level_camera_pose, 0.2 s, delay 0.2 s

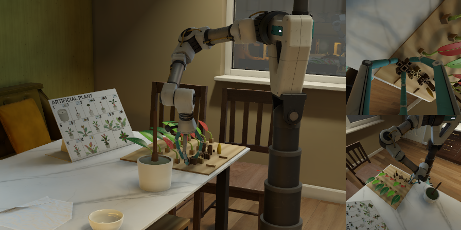R 70 651 2038, 6 96 28, 21 -28 93, 41, tips 0 -24 199, 23 13 199, -26 15 199. Base. Camera 698, 0 22 98, 100 -1 0
R518663760506596528521472593041t500500500i500500500m500500500 B500500500

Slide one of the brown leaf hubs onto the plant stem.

R518659760506596528521472593026t500506499i492496498m508494498
